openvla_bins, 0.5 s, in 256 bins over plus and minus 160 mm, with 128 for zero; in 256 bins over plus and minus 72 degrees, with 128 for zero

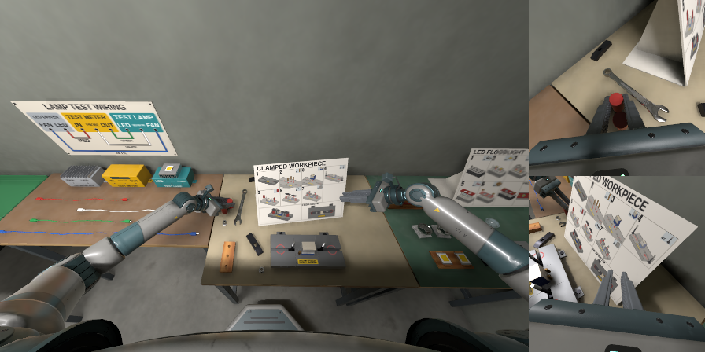R 347 90 761, -55 13 83, 64 -57 51, 20. L -174 135 895, 50 12 86, 70 53 -48, 29. Base. Head 0 48. Camera 793, 0 -67 -75

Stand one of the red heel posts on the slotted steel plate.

128 128 128 128 128 128 39 156 127 99 128 130 130 0 128 128 128 128 128
